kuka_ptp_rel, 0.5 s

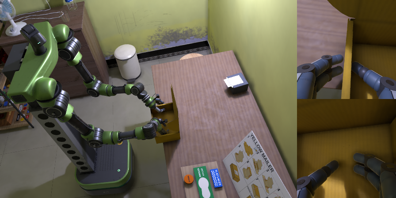R joints 3 9 92 56 -85 73, 605 -119 787, 43 26 -86, 16 -97 -21, 25, tips 0 -22 146, 12 21 147, -12 19 145. L joints -19 3 102 26 -58 93, 603 41 806, 64 8 -76, 8 -100 -3, 12, tips 0 16 143, 12 -14 145, -12 -13 145. Torso joints 558. Base. Camera 705 -1132 2339, -10 63 -77, 99 -4 -16

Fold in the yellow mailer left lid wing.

R: PTP_REL {A1 -0.01, A2 0.05, A3 -0.13, A4 0.00, A5 0.03, A6 -0.04}
R: GRIP(42.9)
L: PTP_REL {A1 13.50, A2 -4.21, A3 6.23, A4 27.03, A5 -1.87, A6 -38.38}
L: GRIP(63.4)
L: SET_thumb({thumb_x 0.0, thumb_y 21.2, thumb_z 1.1})
L: SET_index({index_x 0.0, index_y -21.3, index_z 0.7})
L: SET_middle({middle_x 0.0, middle_y -22.0, middle_z 1.0})
